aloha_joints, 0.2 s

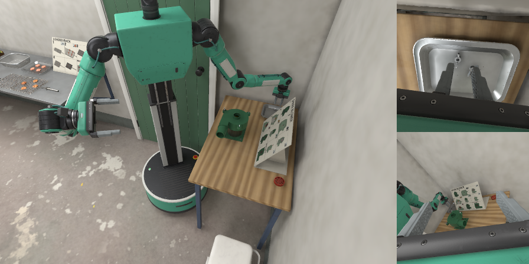R joints 18 37 7 118 -62 79 -19, 480 -225 615, 9 99 -11, 91 -13 -40, 110. L joints -6 30 88 52 7 -82 48, 44 832 73, 0 0 -100, 69 73 0, 30. Torso joints 887. Base. Camera 1147 -116 1151, -67 20 -72, 30 95 -2
[-0.099, 0.526, 1.530, 0.907, 0.126, -1.433, 0.832, 0.28, 0.322, 0.652, 0.119, 2.060, -1.085, 1.385, -0.339, 1.00, 0.887, 0.000, 0.000, 0.000]

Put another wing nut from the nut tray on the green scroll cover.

[-0.098, 0.522, 1.531, 0.855, 0.125, -1.378, 0.833, 0.11, 0.322, 0.652, 0.119, 2.060, -1.085, 1.385, -0.339, 1.00, 0.887, 0.000, 0.000, 0.000]
